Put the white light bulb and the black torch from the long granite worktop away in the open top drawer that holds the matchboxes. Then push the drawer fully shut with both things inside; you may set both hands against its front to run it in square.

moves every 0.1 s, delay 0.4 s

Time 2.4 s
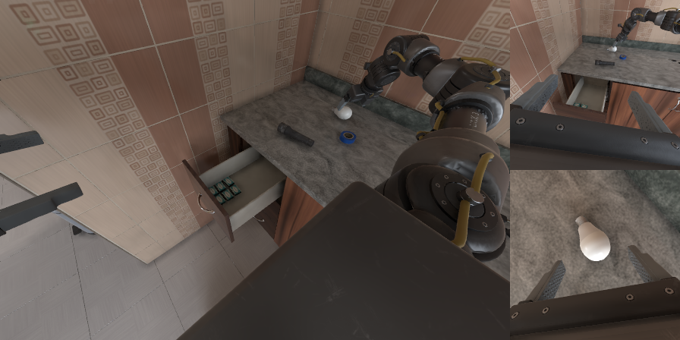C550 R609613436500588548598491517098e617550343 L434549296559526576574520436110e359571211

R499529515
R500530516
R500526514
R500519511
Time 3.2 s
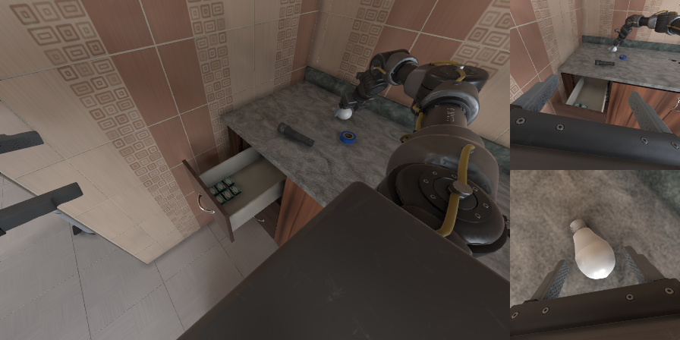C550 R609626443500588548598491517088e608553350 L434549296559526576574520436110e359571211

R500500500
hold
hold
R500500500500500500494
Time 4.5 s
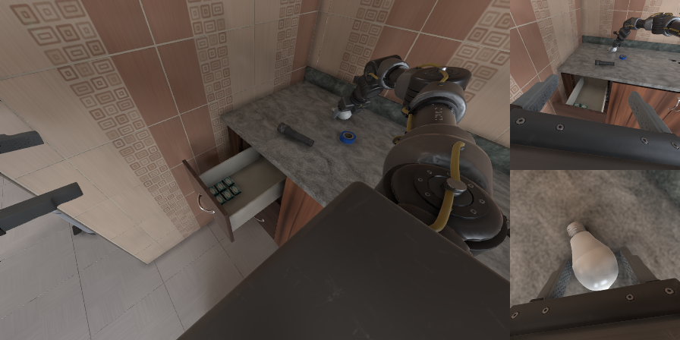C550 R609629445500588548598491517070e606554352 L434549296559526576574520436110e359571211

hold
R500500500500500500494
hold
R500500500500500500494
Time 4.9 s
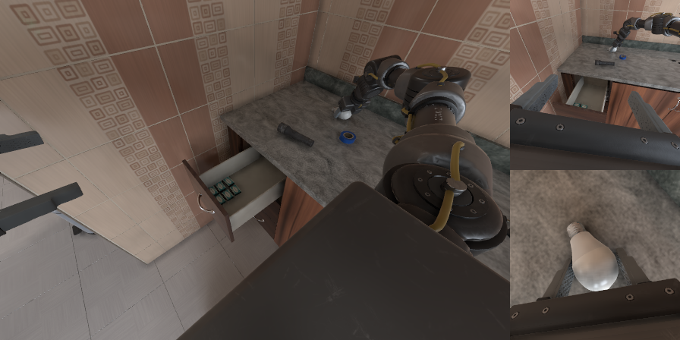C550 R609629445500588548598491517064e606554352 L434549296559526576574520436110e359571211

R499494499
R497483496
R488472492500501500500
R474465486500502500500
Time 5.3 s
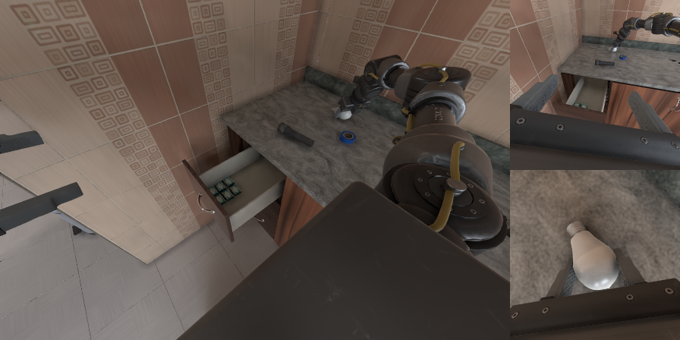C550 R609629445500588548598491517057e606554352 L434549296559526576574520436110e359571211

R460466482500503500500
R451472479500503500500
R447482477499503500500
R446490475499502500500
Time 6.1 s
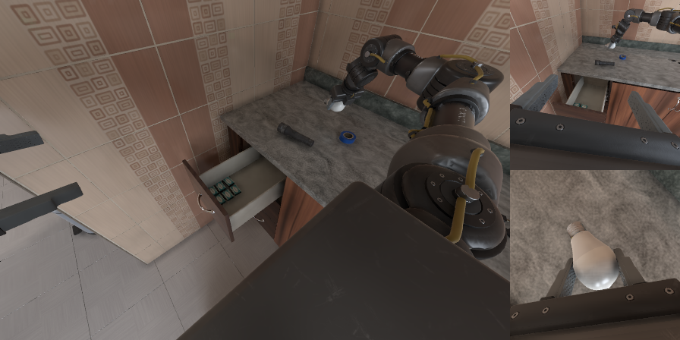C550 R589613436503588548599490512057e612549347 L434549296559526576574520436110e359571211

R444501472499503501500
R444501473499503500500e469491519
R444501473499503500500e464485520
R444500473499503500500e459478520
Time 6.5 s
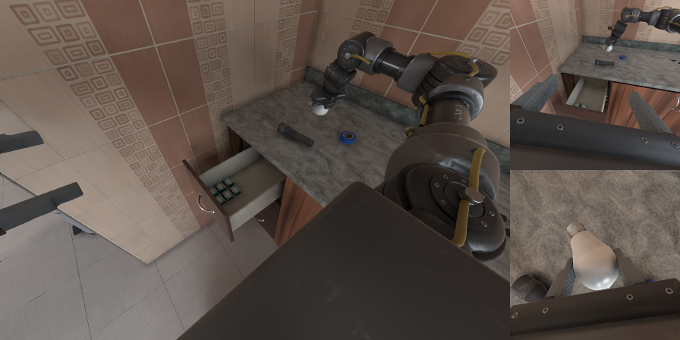C550 R568612426504587548599490509057e606547351 L434549296559526576574520436110e359570211

R444500472499503500500e452470519
R445500473500503500500e447468517
R446499473500503500500e443464513
R446500473500503500500e439468510
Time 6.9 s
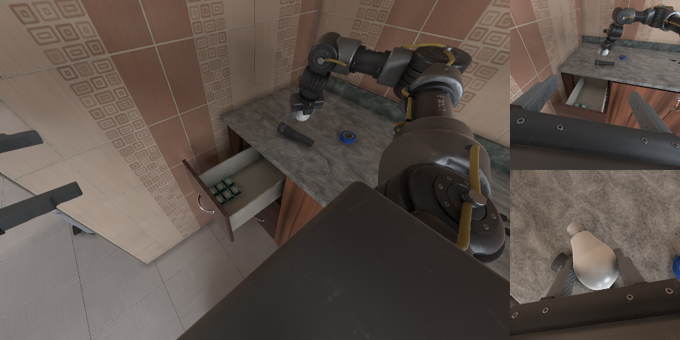C550 R546612416506588548599491505057e594542358 L434548296559526576574520436110e359570211

R445499473499503500500e434469506
R445500474499503500500e434477503
R445500473500503500500e435484500
R445500472500502500500e434485495
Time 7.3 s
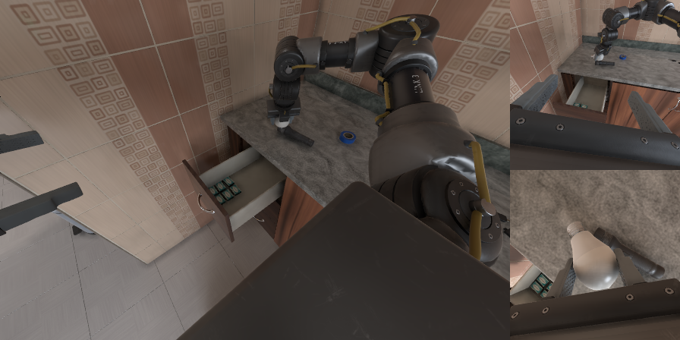C550 R528612407507588548600491501057e579533363 L434549296559526576574520436110e359570211

R446502473500502500500e434487491
R446505474500503500500e435495489
R447512474500503500500e438507489
R449520475500502500500e442514488
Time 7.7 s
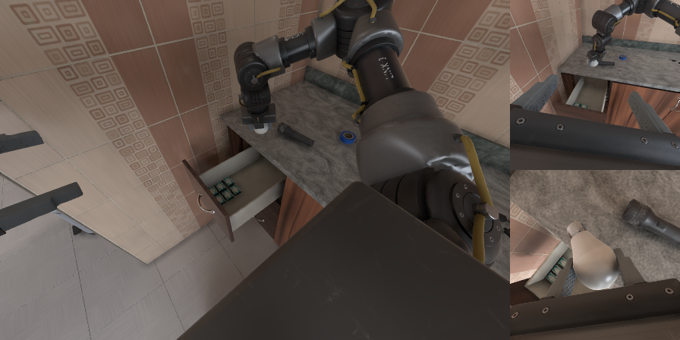C550 R505612396510588547600491497057e547522365 L434549296559526576574520436110e359570211

R453527477500502500500e445520487
R457533479e450526487
R465532483500501501500e460526488
R474528487500501501500
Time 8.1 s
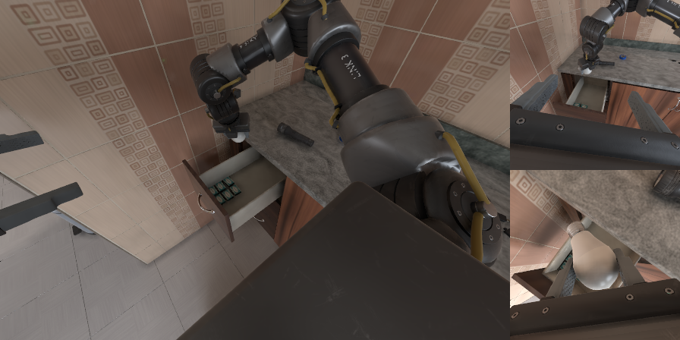C550 R484615386512588547599490493057e523523360 L434549296559526576574520436110e359570211

R485518493
hold
R499502499
hold
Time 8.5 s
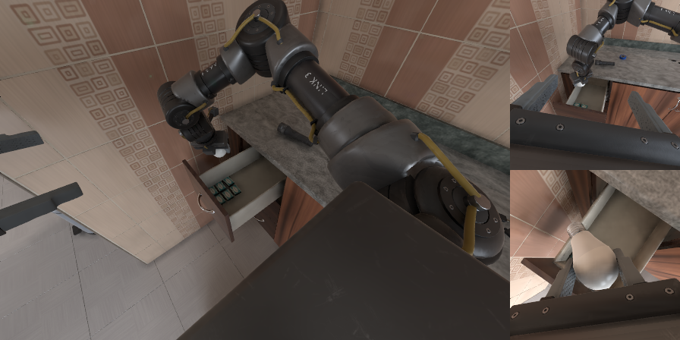C550 R470626379513588546599490492057e509530356 L434549296559526576574520436110e359570211

hold
R504509504
R509521508
R517535513
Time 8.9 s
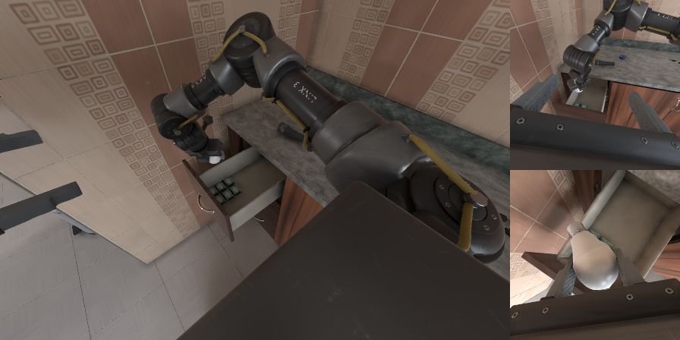C550 R466630377512588546599491491057e504534355 L434548296559526576574520436110e359570211

R520544516
R523549518
R523551518e519541511
R524551519e524547511
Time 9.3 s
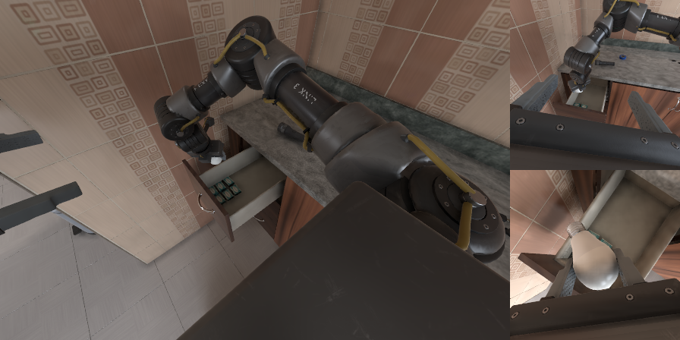C550 R468635379513588546599491491057e506539357 L434548296559526576574520436110e359570212

R524552519e528554509
R524552519e526551505
R524552518
R523552519e519541498
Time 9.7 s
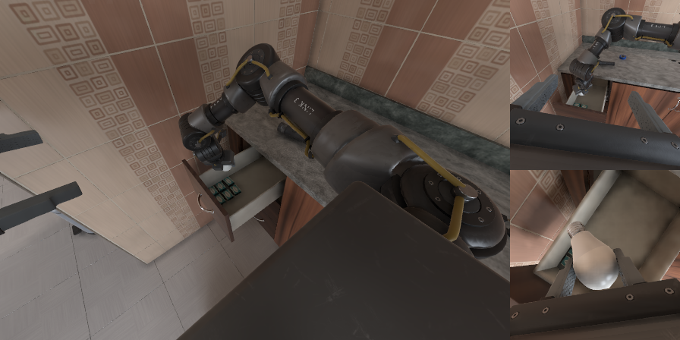C550 R475651385513588546599491491057e510549360 L434548296559526576574520436110e359570211

R523551519e518541496
R521549517
R518544514
R512535510
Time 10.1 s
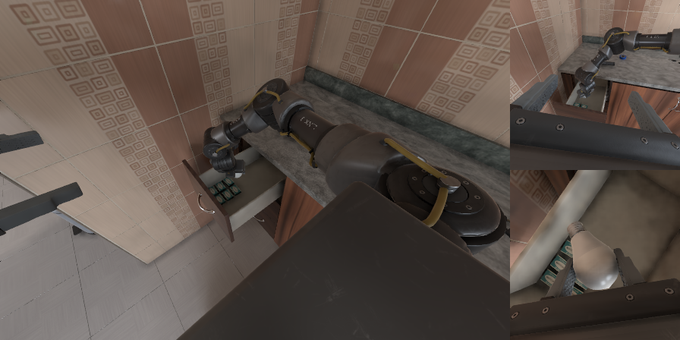C550 R484672392513588546599490490057e519568362 L434549296559526576574520436110e359570211

R507526506
R503518503
R502514502
R501508501
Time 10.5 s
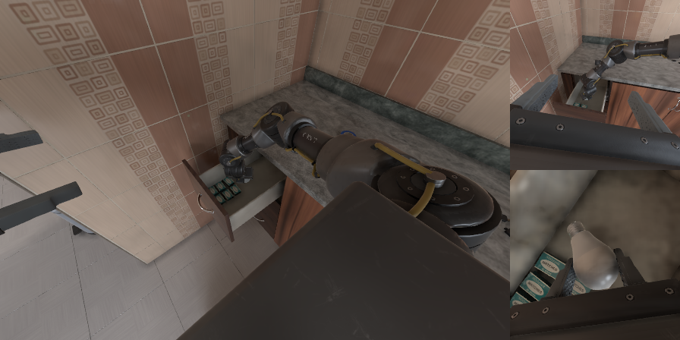C550 R493690398513588546599490490057e524583359 L434548296559526576574520436110e359570211

R501503500
hold
hold
R500500500500500500519
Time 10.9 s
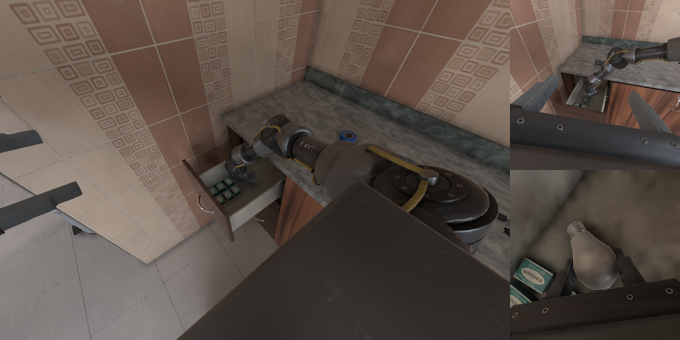C550 R495699401513588546599491491057e524590356 L434548296559526576574520436110e359570211

hold
hold
hold
hold
R500500500
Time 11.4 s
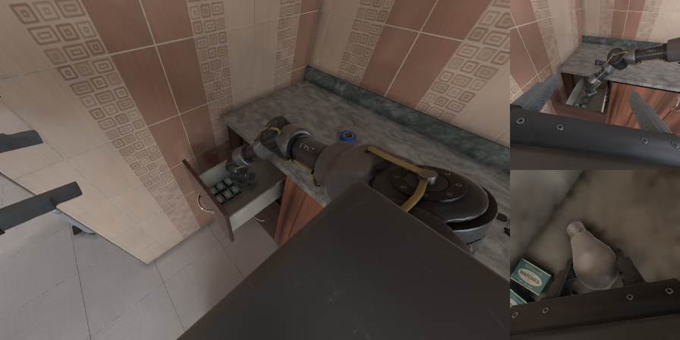C550 R495700401512588546599491491057e524590356 L434548296559526576574520436110e359570211

R499495499
R497486497
R494475496
R491467493
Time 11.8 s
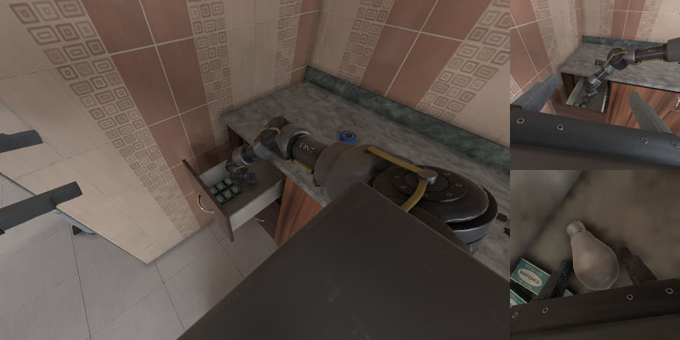C550 R495700401512588546599491491076e524590356 L434548296559526576574520436110e359570211

R486461489
R481453485
R478449482
R476446481
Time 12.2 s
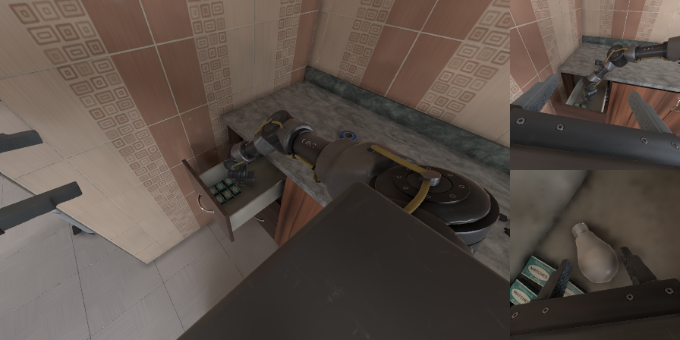C550 R493692399512588547599491491076e525584359 L434548296559526576574520436110e359570211

R475446480
R475446480
R475446480e475459497
R476446480e470447494
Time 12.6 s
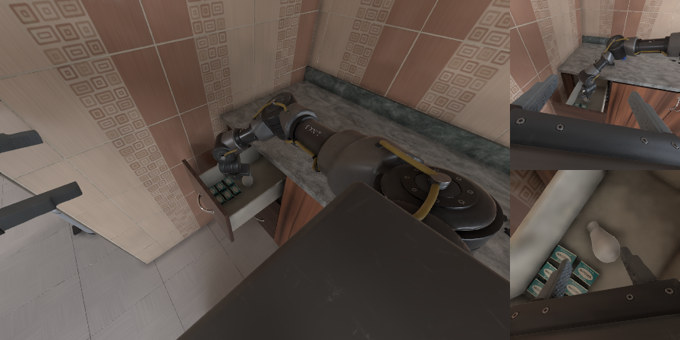C550 R485673393512588547599491491076e524572362 L434548296559526576574520436110e359570211

R478444481e469440490
R482443481499499499500e475439488
R495444486498495499500e494442493
R515449493497491498500e520449502
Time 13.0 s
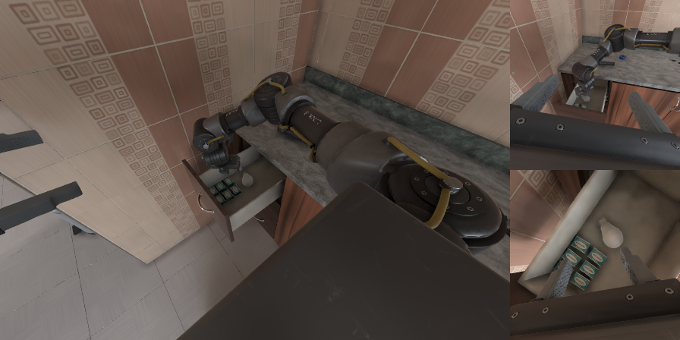C550 R476653385512588547599492491076e516557362 L434548296559526576574520436110e359570211

R536457502497488498500
R549469508496485498500
R555477512496484498500
R557481513496484498500
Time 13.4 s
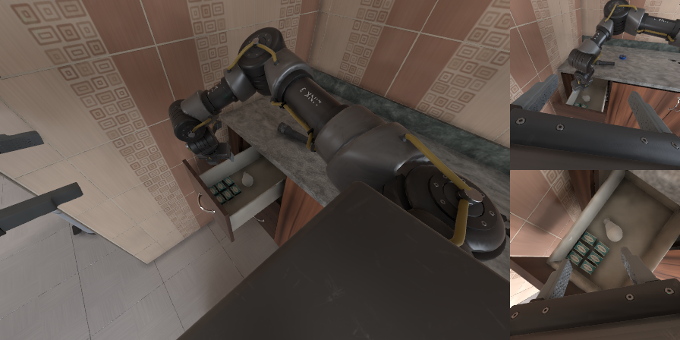C550 R474632380510588546600490497076e514536360 L434549296559526576574520436110e359570212

R557481513496484498500
R557482512496484498500
R557482512496485498500
R557482513496485499500
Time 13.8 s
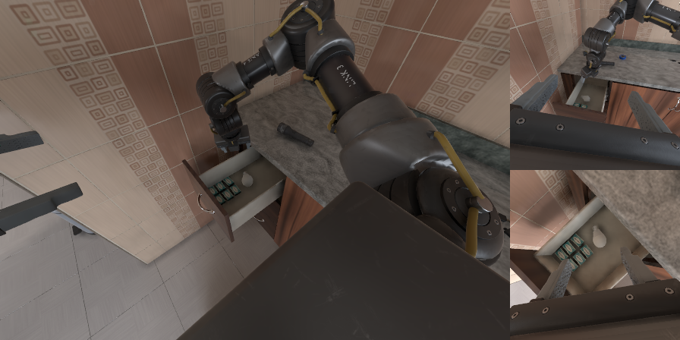C550 R492621383503590543598488518076e540527365 L434549296559526576574520436110e359570211

R557482513496484499500
R557482513496484498500
R557482513497484498500
R557482513497484498500
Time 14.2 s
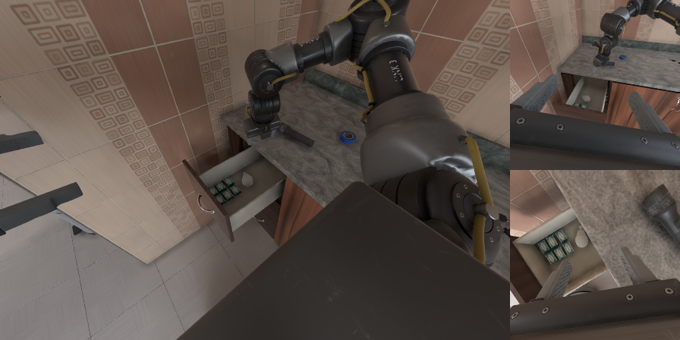C550 R514615388496592539592488538076e572526363 L434549296559526576574520436110e359571211

R555488514497484498500
R553498516496483498500
R541510516497485498500
R524519513498489498500
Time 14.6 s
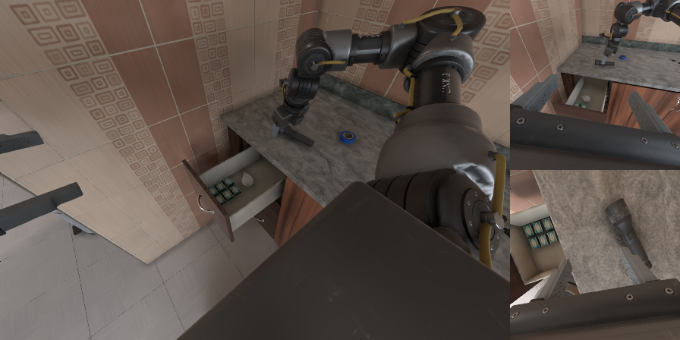C550 R536608393490594533581489557076e600533354 L434549296559526576574520436110e359571211

R508519508499493499500
hold
R499503501 L499500499
hold
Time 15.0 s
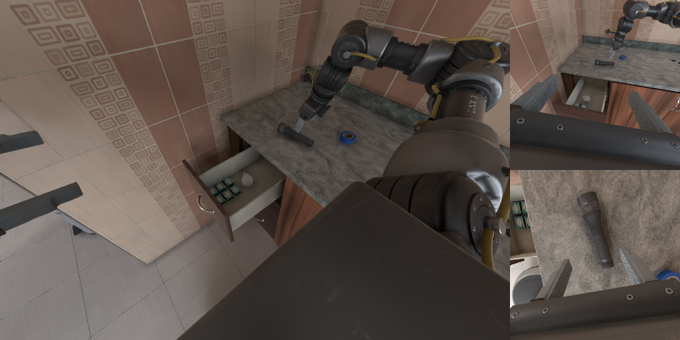C550 R551609398486595527570490571076e610540347 L434549296559526576574520436110e358571211

hold
R498510503500500500488
R496520507
R495530510
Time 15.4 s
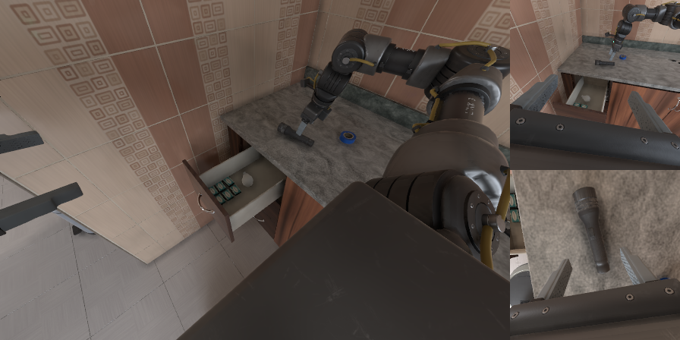C550 R553613400486596526566490574076e611542347 L434549296559526576574520436110e359570211

R495532510
R496529509e492509507
R497522507e493510506
R498516505e497509503
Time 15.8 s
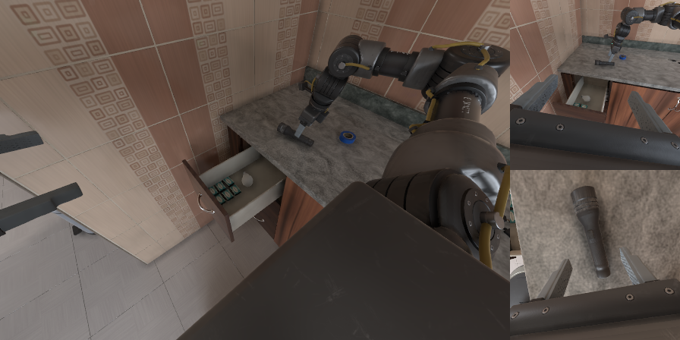C550 R552617401486596525566490574068e610542348 L434549295559526576574520436110e359570211

R498512504e497507503
R499508502e497504502
hold
hold
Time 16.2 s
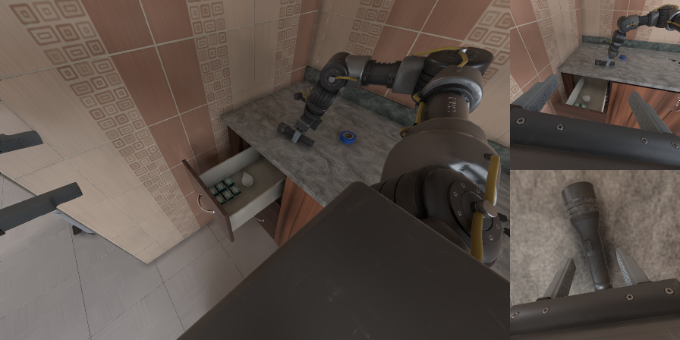C550 R550628405486596525566490574064e606545351 L434549295559526576574520436110e359570211

R500499499500499500500
hold
R500500500
hold
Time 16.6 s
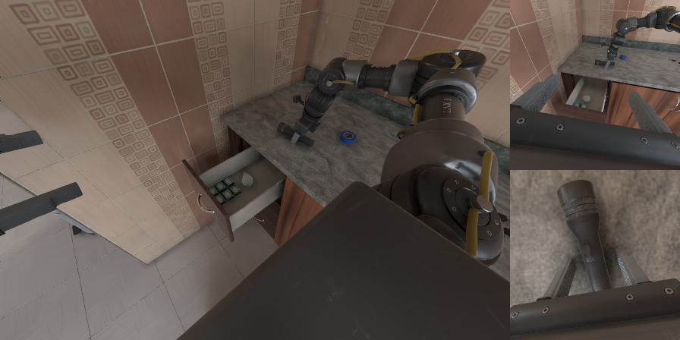C550 R550630405486596526566490574064e606546352 L434548295559526576574520436110e359570211

R500500500500500500460
R500500500500500500460
R500500500500500500460
hold
R500500499500500500460
R500500499500500500464
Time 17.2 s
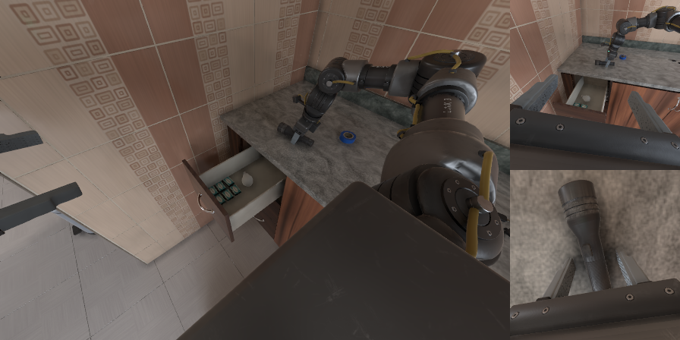C550 R550630405485596525566490575064e606546352 L434548295559526576574520436110e359570211

hold
hold
R499494499500501500500
R498483497500502500500
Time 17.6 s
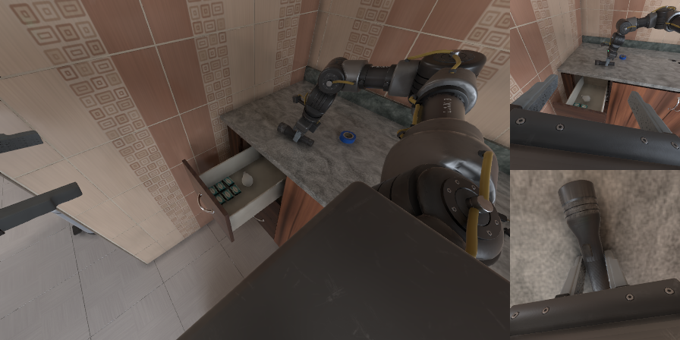C550 R550630405485596525566490575030e606546352 L434548295559526576574520436110e359570211

R490471493500505500500
R478464486500510500500
R468465482501516500500
R464472481501519500500
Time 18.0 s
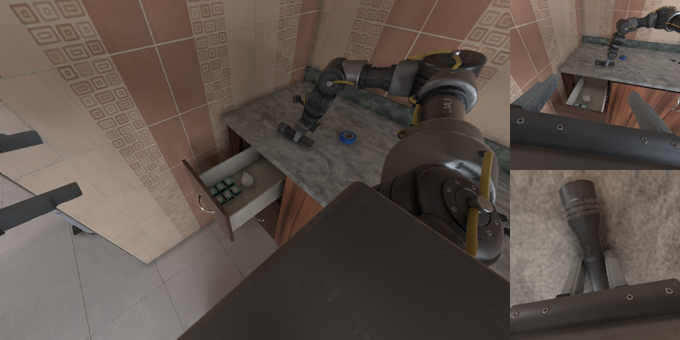C550 R550629405486596525566490574029e606546351 L434548295559526576574520436110e359570211

R465481482500520500500
R468489484499520500500e463478516
R472495484500521500500e462476514
R474497484500521500500e461477512
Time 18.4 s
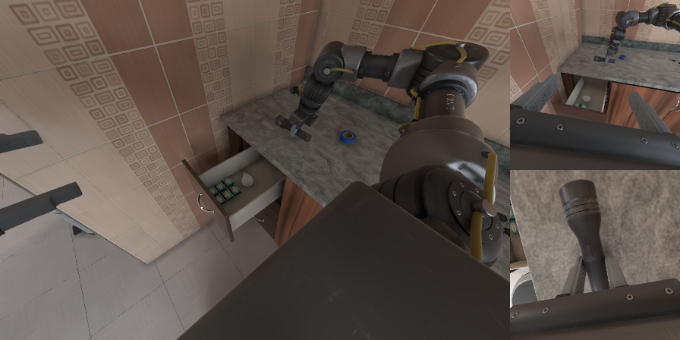C550 R543618401489596527575490566029e602542353 L434548295559526576574520436110e358570211

R475498483500521500500e460478510
R475499484500521500500e458481509
R474499484500521500500e456482508
R475499484500520500500e455481505
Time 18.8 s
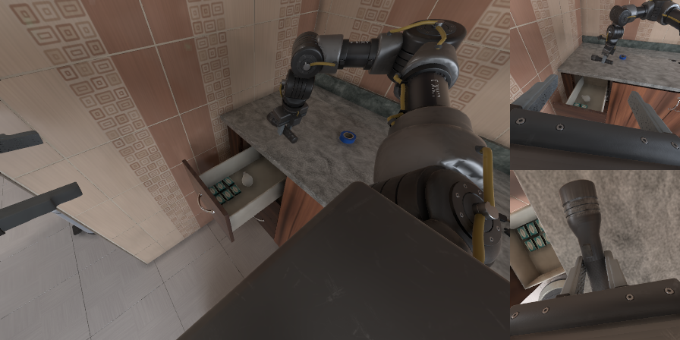C550 R530614394498596529591490540029e586532360 L434549295559526576574520436110e359570211

R475499484500520500500e455483503
R475499484500521500500e455485501
R474499484500521500500e454486499
R474499484501521500500e455486497
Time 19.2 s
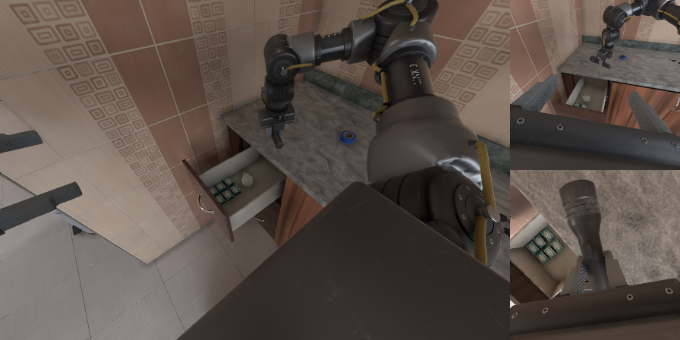C550 R520613388506596529599490514029e569525364 L434549295559526576574520436110e359570211

R474499484501521500500e456488496
R475499483500521500500e458489494
R475499483500521500500e458490492
R475499483500520500500
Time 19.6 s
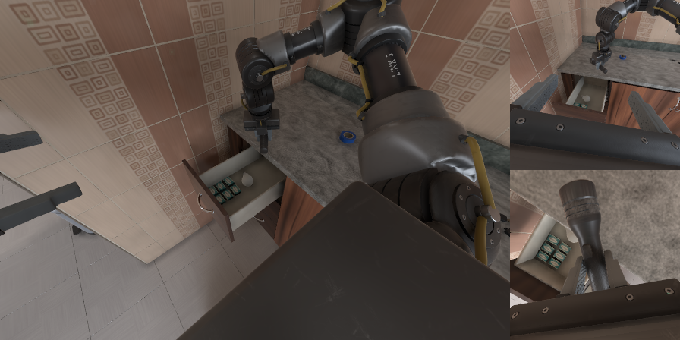C550 R512613383513596526599490490029e557521364 L434548295559526576574520436110e359570211

R473499483500520500500
R472500482500520500500e463498491
R472502482500521500500e461497488
R470503481501521500500e462500488
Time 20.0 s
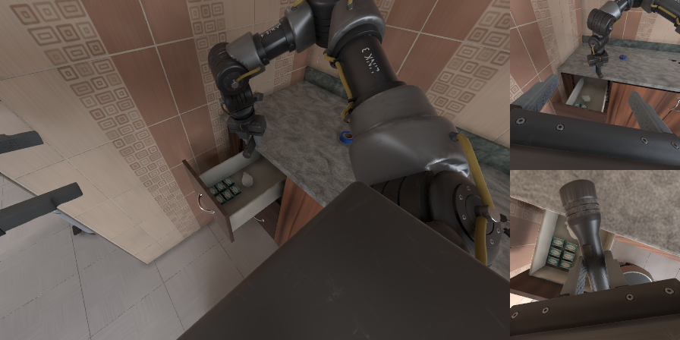C550 R501614376520596521591490460029e537516361 L434549295559526576574520436110e359570211

R469504480501520500500e465507490
R468505480500519500500e467511491
R473505483500517500500e471508490
R478504487500513500500e475501488
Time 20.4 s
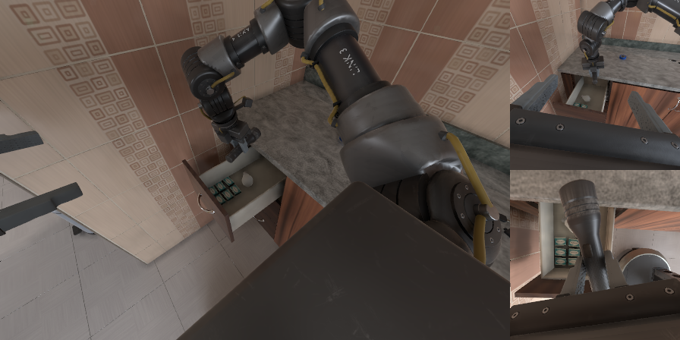C550 R490614369525596515577490437029e522516357 L434549295559526576574520436110e359570211

R486502491500508500500e483497490
R494500496500504500500e491497494
R499499498
hold
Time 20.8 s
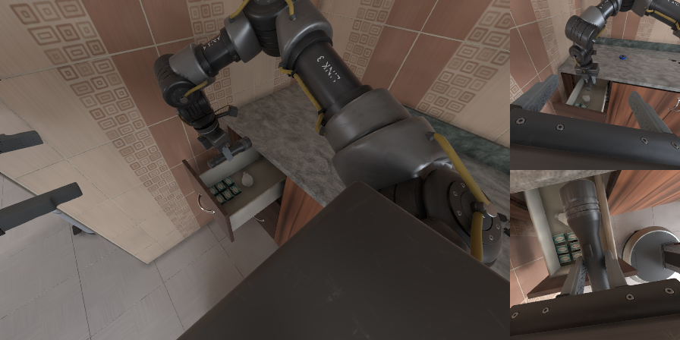C550 R479616362528596509559490420029e511519354 L434549295559526576574520436110e359570211

hold
R503510503
R507522505
R511537509
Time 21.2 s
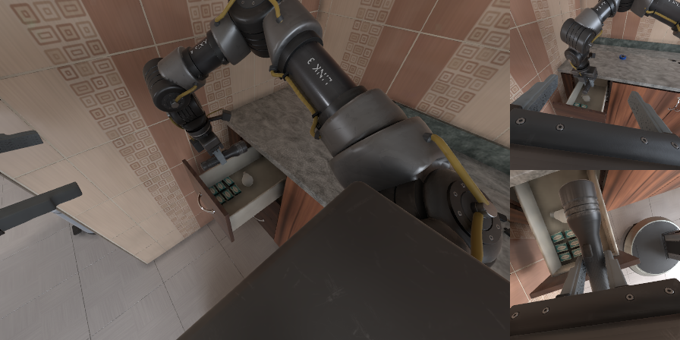C550 R476616360529596507554490417029e509518352 L434548295559526576574520436110e359570211

R514546511
R516552512
R516554512e508544514
R516554512e508546512
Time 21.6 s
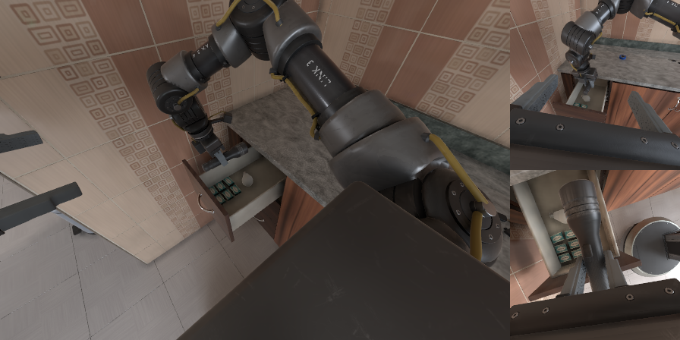C550 R478622362529596507555489417029e509523355 L434548296559526576574520436110e359570211

R516555512e510549511
R517555513e508548508
R516555513e511549504
R516555513e510549501
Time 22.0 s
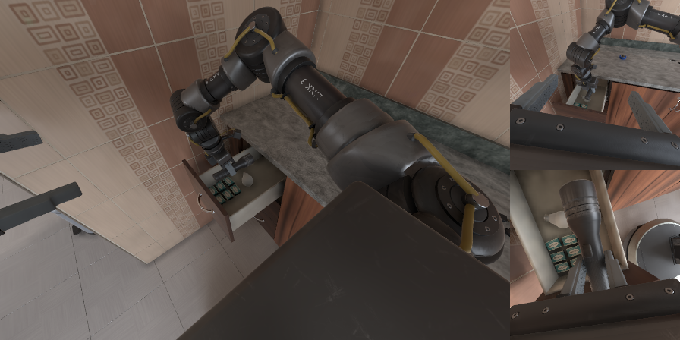C550 R483642366529596506555489417029e511540360 L434548295559526576574520436110e359570211

R516555513e512553499
R516555513
R515554512e509551492
R514551512e507549488
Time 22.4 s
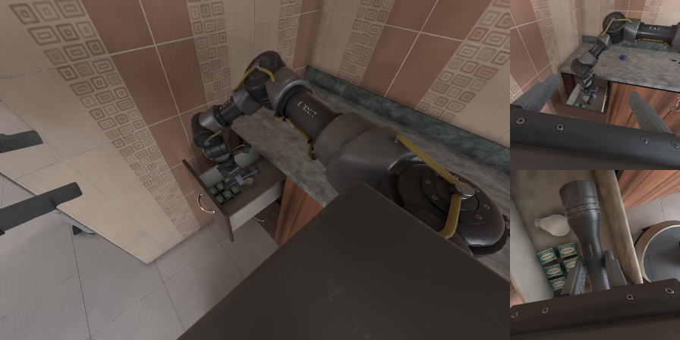C550 R489661370529596506555489417029e514554361 L434548295559526576574520436110e359570211

R513547509e504545486
R509537507e499532486
R505527504e496522489
R502518503e495514491
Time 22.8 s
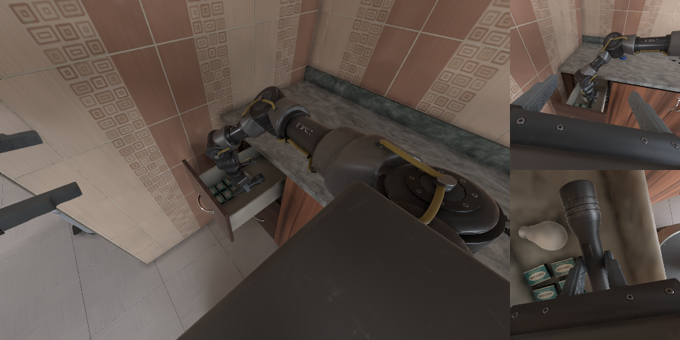C550 R495682375529596506555489417029e517573360 L434548295559526576574520436110e359570211

R502513502
R501507501
hold
hold
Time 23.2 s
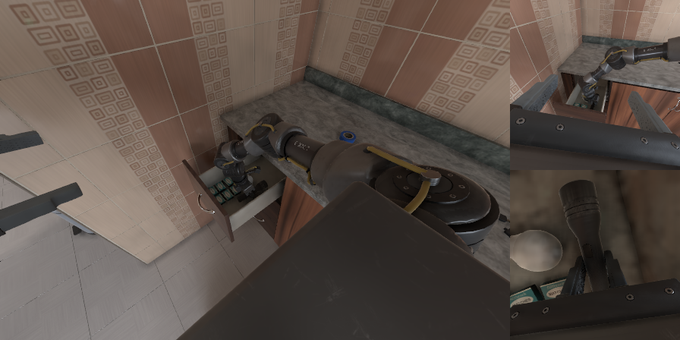C550 R499698379529596507554489417029e517589354 L434549295559526576574520436110e359570211

R500499500
hold
R500500500500500500531
hold
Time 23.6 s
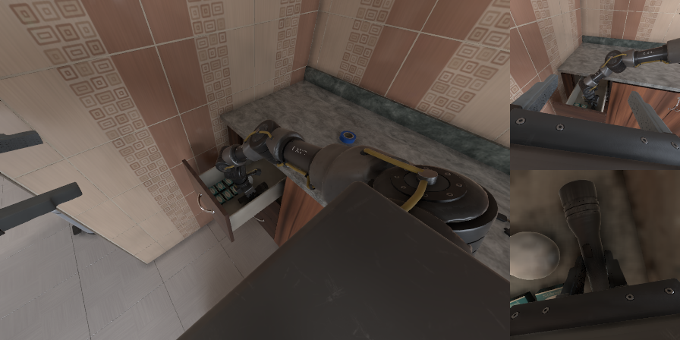C550 R500701379529596507555490417029e516591353 L434548295559526576574520436110e359570211

hold
hold
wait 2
R499494499
R497485498
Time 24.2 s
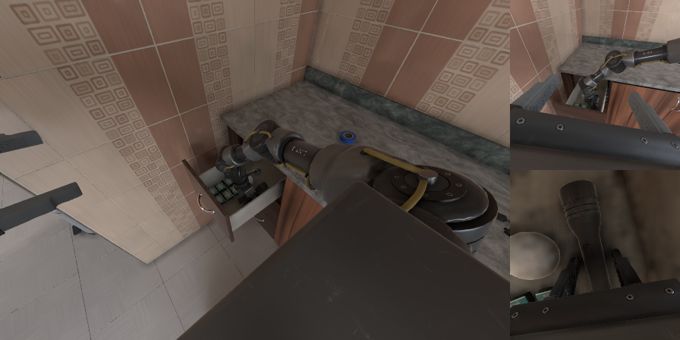C550 R500701379529596507555490417058e516591353 L434548295559526576574520436110e359570211

R495474496
R493466494
R490457492500500501500
R486449489
R484443487500500501500e505459513
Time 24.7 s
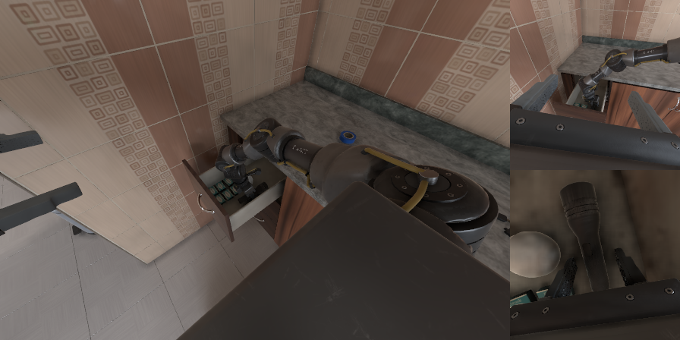C550 R499698379529596507555490417060e518587355 L434548295559526576574520436110e359570211

R482441486500500501500e501457510
R482440486500500502500e497451508
R482441486e493448504
R481441486500500501500e487444501
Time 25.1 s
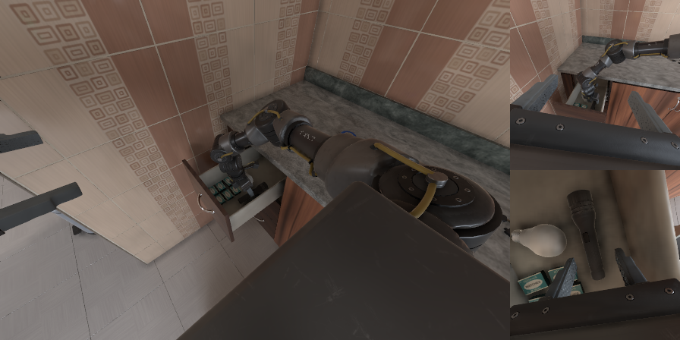C550 R494681375527596507555491417060e521574361 L434548295559526576574520436110e359570211

R477443485500499502500e486446496
R468452484500499503500e482457492
R456466484500499504500
R444482484500498506500
